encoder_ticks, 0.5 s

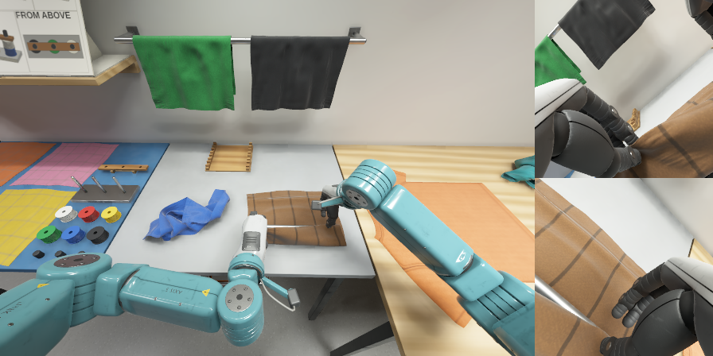R joints 45 29 -41 114 26 -99 48, 501 -163 815, -17 0 -99, 99 -1 -17, 23, tips 15 28 124, 21 66 125, 4 66 125. L joints 56 20 -95 122 -30 -102 88, 457 21 830, 58 -1 -81, -81 1 -58, 0, tips 14 -41 124, 21 -54 125, 4 -54 124. Torso joints 234. Base. Head 0 45. Camera 180 0 1290, 71 0 -71, 0 -100 0
2564,2382,1582,3349,2349,923,2589,23,15,28,124,21,66,125,4,66,125,2686,2275,969,3433,1706,891,3050,0,14,-41,124,21,-54,125,4,-54,124,234,0,0,2048,2049,2559

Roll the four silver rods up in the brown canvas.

2589,2350,1584,3248,2402,909,2554,23,15,28,124,21,66,125,4,66,125,2686,2275,970,3433,1706,892,3050,0,16,-52,120,20,-46,122,4,-52,124,234,0,0,2048,2050,2559
